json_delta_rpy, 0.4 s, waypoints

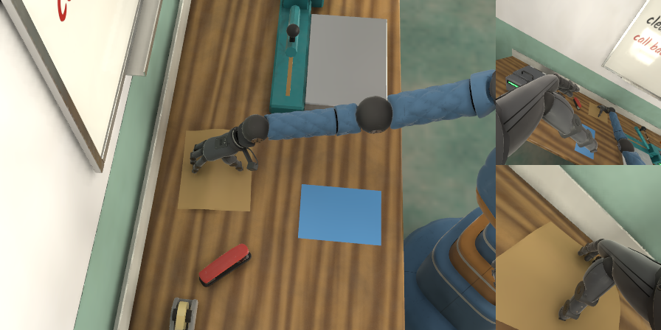R 605 -682 12, 2 -2 -100, 75 -66 3, 96, tips 17 -17 120, 29 110 121, 6 109 123, -18 110 119. L 455 18 568, -25 -83 -49, -97 24 9, 96, tips 17 13 122, 29 -106 124, 6 -107 125, -18 -107 121. Camera 1002 -21 1515, -28 -36 -89, -78 63 -2

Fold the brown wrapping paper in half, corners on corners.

{"right": {"position": {"x": -0.4, "y": 2.2, "z": 1.7}, "rotation": {"roll": 0.4, "pitch": 0.5, "yaw": 0.5}, "thumb": {"thumb_x": 0.9, "thumb_y": 1.1, "thumb_z": 0.1}, "index": {"index_x": 0.3, "index_y": -0.4, "index_z": -0.5}, "middle": {"middle_x": 0.0, "middle_y": -2.9, "middle_z": 0.6}, "ring": {"ring_x": 0.1, "ring_y": 0.0, "ring_z": -0.3}}, "left": {"position": {"x": 0.9, "y": -0.4, "z": -0.3}}}
